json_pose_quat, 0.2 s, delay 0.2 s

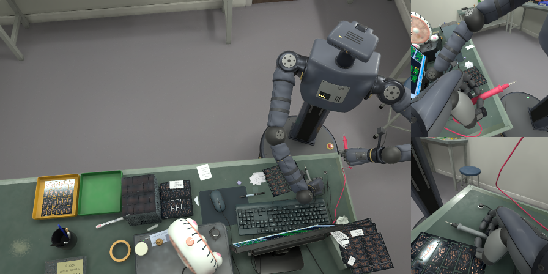R 409 46 759, -43 -27 -86, -54 84 0, 9, tips 17 29 106, 17 65 108, 6 43 74, -10 40 65, -22 40 59. L 314 141 987, -41 -20 -89, -43 90 0, 2, tips 17 -34 107, 18 -57 108, 7 -45 65, -10 -42 58, -21 -41 53. Base. Camera 1146 -202 2531, -40 -17 -90, -33 94 -3
{"right": {"position": [0.409, 0.046, 0.759], "rotation": [0.254, 0.272, -0.925, 0.073], "gripper": 0.009, "thumb": [0.017, 0.029, 0.106], "index": [0.017, 0.065, 0.108], "middle": [0.006, 0.043, 0.074], "ring": [-0.010, 0.040, 0.065], "little": [-0.022, 0.040, 0.059]}, "left": {"position": [0.314, 0.141, 0.987], "rotation": [0.229, 0.216, -0.948, 0.051], "gripper": 0.002, "thumb": [0.017, -0.034, 0.107], "index": [0.018, -0.057, 0.108], "middle": [0.007, -0.045, 0.065], "ring": [-0.010, -0.042, 0.058], "little": [-0.021, -0.041, 0.053]}, "base": [0.000, 0.000, 0.000]}

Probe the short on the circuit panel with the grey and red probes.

{"right": {"position": [0.409, 0.045, 0.757], "rotation": [0.255, 0.272, -0.925, 0.074], "gripper": 0.003, "thumb": [0.017, 0.034, 0.106], "index": [0.018, 0.060, 0.108], "middle": [0.006, 0.044, 0.074], "ring": [-0.010, 0.040, 0.066], "little": [-0.021, 0.039, 0.060]}, "left": {"position": [0.315, 0.142, 0.987], "gripper": 0.000, "thumb": [0.018, -0.038, 0.105], "index": [0.019, -0.054, 0.106], "middle": [0.006, -0.044, 0.065]}}
